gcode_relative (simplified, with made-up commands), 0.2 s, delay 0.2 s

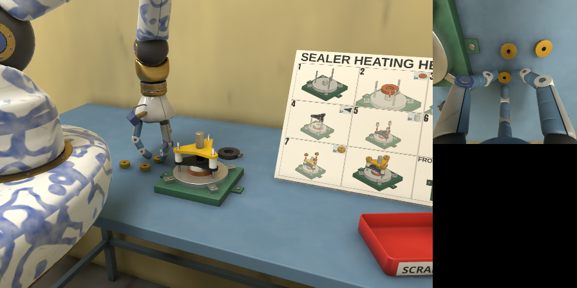R 433 -8 27, -1 0 -100, 50 87 -1, 27, tips 0 -21 146, 19 11 147, -19 11 146. Base. Camera -280 -458 404, 85 35 -39, 38 -92 0

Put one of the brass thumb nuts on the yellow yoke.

G91 G1 X0.3 Y0.1 Z-0.5 A0.0 B0.0 C0.0 S27.4
